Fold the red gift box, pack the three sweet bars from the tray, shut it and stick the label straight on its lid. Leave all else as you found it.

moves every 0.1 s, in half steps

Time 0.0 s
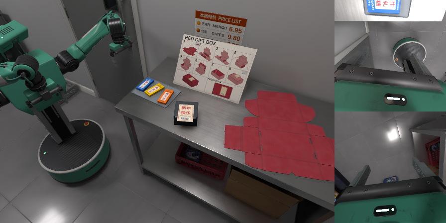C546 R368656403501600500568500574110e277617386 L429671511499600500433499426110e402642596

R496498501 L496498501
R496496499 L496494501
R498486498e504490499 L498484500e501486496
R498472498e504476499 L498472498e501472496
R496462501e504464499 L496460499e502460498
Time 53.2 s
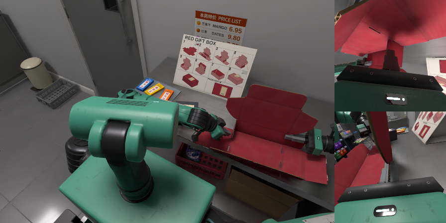C546 R621691380410512542542500591002e626654281 L560699389569571510487499599000e441670429

L426496479502558510500
L426496479500558510500
L426494477500554508500
L426500461498542498500
L431506443495528487500
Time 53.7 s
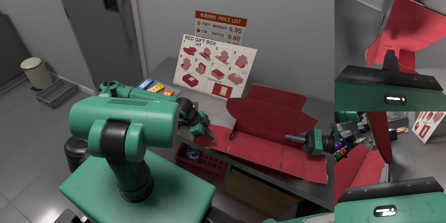C546 R621691380410512542542501591002e626654281 L541698382562575478533499594000e422662433

L435510436492520483500e432526490
L445512436492518481500e440526488
L486516446492510481500
L528518459490500484500
L548510484493496487500
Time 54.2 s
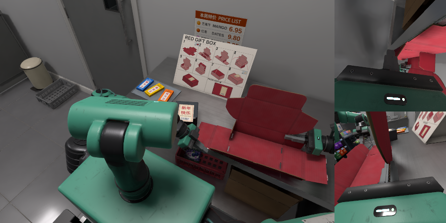C546 R621691380410512542542500591002e626654281 L532702368570563466544499590000e413672429

L545498509496496493500
L537482531497500497500
L536472541500502498500
L543468538500506498500
L552472524500508500500
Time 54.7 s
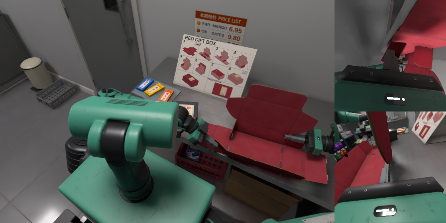C546 R621691380410511542542501591002e626655281 L545698374573559464544500590000e420671430

L560480503500510500500
L565488486502510500500e572490501
L561498470500510500500
L553504460500512498500
L538514447500514498500
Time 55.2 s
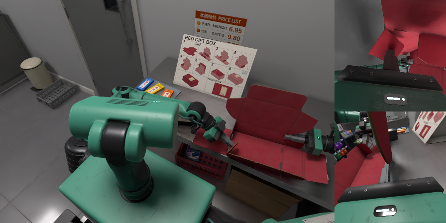C546 R621691380410512541542501591002e626654281 L562697370568559457553500585000e438669430

L525520444500516500500
L512514463500512500500
L498504492500502500500
L476498530500492500500
L456498561500484500500
